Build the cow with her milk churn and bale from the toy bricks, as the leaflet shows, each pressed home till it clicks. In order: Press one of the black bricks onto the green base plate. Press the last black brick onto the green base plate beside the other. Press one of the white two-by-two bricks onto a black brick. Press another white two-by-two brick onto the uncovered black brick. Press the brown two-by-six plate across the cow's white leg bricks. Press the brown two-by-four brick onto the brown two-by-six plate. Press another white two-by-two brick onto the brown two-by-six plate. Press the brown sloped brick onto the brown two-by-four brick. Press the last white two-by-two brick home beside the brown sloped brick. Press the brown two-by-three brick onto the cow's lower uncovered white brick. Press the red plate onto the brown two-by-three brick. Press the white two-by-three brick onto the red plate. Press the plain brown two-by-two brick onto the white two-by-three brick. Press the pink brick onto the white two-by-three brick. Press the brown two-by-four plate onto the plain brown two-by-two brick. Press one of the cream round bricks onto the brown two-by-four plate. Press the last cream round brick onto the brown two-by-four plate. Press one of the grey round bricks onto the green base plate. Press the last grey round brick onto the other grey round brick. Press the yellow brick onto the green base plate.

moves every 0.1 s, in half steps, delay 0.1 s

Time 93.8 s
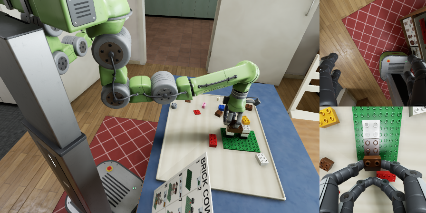C541 R577654404500600500489500401025t519480645i518520645m482504646r482495645e501605396 L410646557500600500581500441126t518574647i518426647m482426647r482574647e391604485

R497508499
R499510498
R499514498
R497518499
R494522499
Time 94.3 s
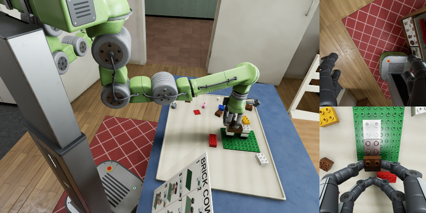C541 R577656404500600500489500401024t519479645i518520645m482504646r482495645e501606396 L410646557500600500581500441126t518574647i518426647m482426647r482574647e391604485

R494526499
hold
R496522498499500503500
hold
hold
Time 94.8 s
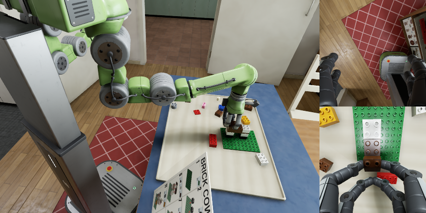C541 R577657404502600500489500401024t519479645i518520645m482504646r482495645e501607396 L410646557500600500581500441126t518574647i518426647m482426647r482574647e391604485

R497514499t500516494i500476490m500476486r500523486
R499508498t500499500i500499500m500499500r500501500
R499504498i500500501m500501500r500499500
R499502498t500499500i500501500m500501500r500499500
Rt500499500i500501500m500501499r500499499
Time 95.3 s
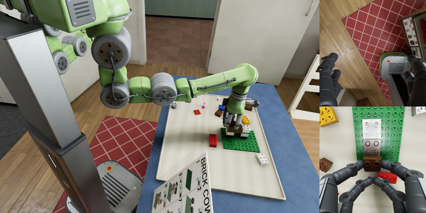C541 R577657404500600500489500401029t519477645i518522646m482507646r482493646e501606396 L410646557500600500581500441126t518574647i518426647m482426647r482574647e391604485

R497498499t500498500i500501499m500502499r500499499
Rt500490500i500509500m500512500r500488500
R497494499t499488501i500512501m500520501r500480501
R497484499500506500500t499492501i500509501m500519501r500481501
R499472498500512500500t499499501i500503501m500513500
